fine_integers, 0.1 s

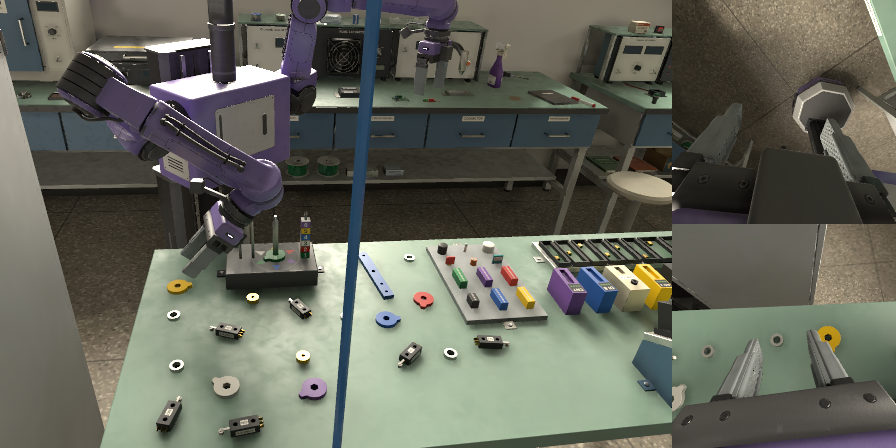R 380 -377 116, -38 -56 -73, -84 55 1, 52. L 417 413 325, 0 0 -100, 0 -100 0, 94. Base. Camera 1099 -852 698, -53 68 -51, 77 63 5
38018,-37673,11610,11636,-21508,4452,5158,41741,41267,32454,31414,-4,14,9400,0,0,0

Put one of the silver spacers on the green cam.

37354,-42036,6066,7272,-22661,3036,5158,41743,41258,32457,31420,0,0,9400,-1,0,0
